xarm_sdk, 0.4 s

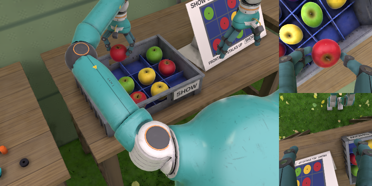R 353 -198 229, 0 0 -100, 0 100 0, 126, tips 0 -75 146, 12 74 147, -12 74 147. L 614 170 154, 3 9 -100, 50 86 10, 63, tips 0 42 145, 12 -38 147, -12 -38 147. Base. Camera -290 366 852, 66 -20 -72, -34 -94 -6
right.set_servo_cartesian([352.7, -198.5, 229.3, -179.9, 0.0, 180.0])
right.set_gripper_position(850)
right.move_thumb(0.0, -74.9, 145.6)
right.move_index(11.5, 73.7, 146.7)
right.move_middle(-11.5, 73.7, 146.7)
left.set_servo_cartesian([613.7, 170.0, 154.1, 174.5, -1.0, 149.7])
left.set_gripper_position(422)
left.move_thumb(0.0, 41.9, 145.5)
left.move_index(11.5, -37.9, 146.8)
left.move_middle(-11.5, -37.9, 146.6)
base.move(0.0, 0.0, 0.0)

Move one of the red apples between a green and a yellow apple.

right.set_servo_cartesian([352.5, -198.6, 229.3, -180.0, 0.0, 180.0])
right.move_index(11.5, 73.6, 146.8)
left.set_servo_cartesian([625.4, 102.4, 125.3, 174.3, -0.8, 152.1])
left.set_gripper_position(323)
left.move_thumb(0.0, 28.0, 143.6)
left.move_index(11.5, -26.4, 145.5)
left.move_middle(-11.5, -27.3, 145.1)
